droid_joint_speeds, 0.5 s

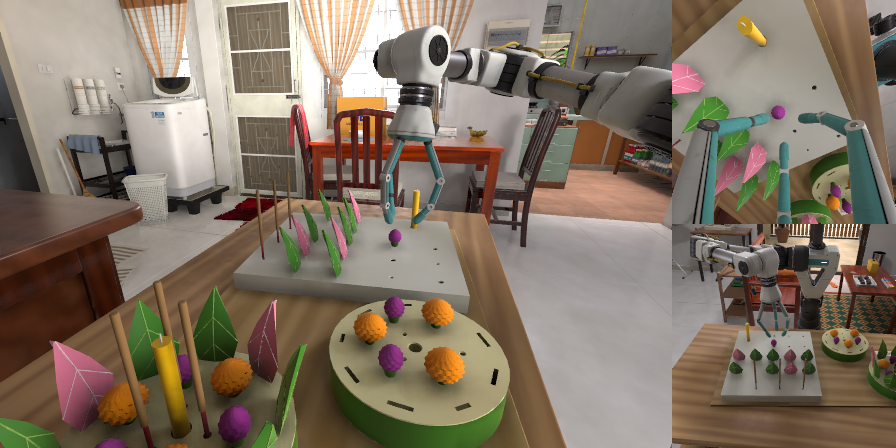R joints 129 59 -107 110 -74 82 108, 517 -191 888, 7 14 -99, -51 85 8, 50, tips 0 -32 199, 27 16 199, -27 16 199. Torso joints 187. Camera 490 441 1105, 22 -91 -35, -97 -23 0

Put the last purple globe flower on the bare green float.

[-0.05, 0.01, -0.01, 0.00, -0.04, -0.04, -0.01, 0.72, 0.000, 0.000, 0.000, 0.000, 0.000, 0.000, 0.000, 0.000, 0.000, 0.000]
